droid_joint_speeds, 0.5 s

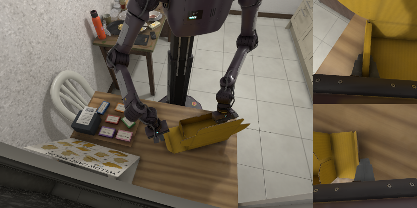R joints 14 37 -22 81 -68 -37 82, 472 -255 61, 16 22 -96, 8 -97 -21, 0. L joints 3 19 -44 87 11 -58 41, 468 96 18, 46 3 -89, 5 -100 0, 9. Torso joints 908. Base. Camera 804 -309 906, -55 6 -83, 18 98 -5

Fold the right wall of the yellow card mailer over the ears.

[-0.15, -0.04, 0.09, 0.00, 0.15, 0.36, -0.23, 0.96, 0.00, 0.00, 0.00, 0.00, 0.00, 0.00, 0.00, 0.92, 0.000, 0.000, 0.000, 0.000]
